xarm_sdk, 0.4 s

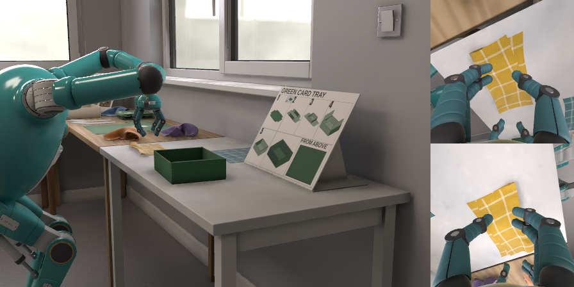R 471 -75 84, -1 0 -100, -94 34 1, 32, tips 0 -25 145, 12 25 146, -12 24 147. L 497 83 82, 1 0 -100, 94 -35 1, 33, tips 0 25 146, 12 -25 147, -12 -25 147. Base. Camera 11 -1948 365, 36 92 -17, 93 -36 -1
right.set_servo_cartesian([471.4, -74.8, 83.8, 179.6, 0.0, -110.0])
right.set_gripper_position(217)
right.move_thumb(0.0, -24.9, 145.3)
right.move_index(11.5, 24.8, 146.3)
right.move_middle(-11.5, 24.1, 146.6)
left.set_servo_cartesian([496.9, 82.9, 81.7, 179.6, -0.2, 69.7])
left.set_gripper_position(222)
left.move_thumb(0.0, 25.4, 145.6)
left.move_index(11.5, -24.5, 146.5)
left.move_middle(-11.5, -24.7, 146.6)
base.move(0.0, 0.0, 0.0)

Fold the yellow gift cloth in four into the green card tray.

right.set_servo_cartesian([481.6, -73.6, 52.3, 179.5, -0.1, -103.4])
right.set_gripper_position(160)
right.move_thumb(0.0, -18.1, 144.2)
right.move_index(11.5, 19.9, 146.2)
right.move_middle(-11.5, 18.1, 145.5)
left.set_servo_cartesian([490.8, 87.5, 50.5, 179.6, -0.2, 76.2])
left.set_gripper_position(138)
left.move_thumb(0.0, 16.0, 143.1)
left.move_index(11.5, -17.4, 145.1)
left.move_middle(-11.5, -17.5, 145.1)
base.move(0.0, -0.2, 0.0)
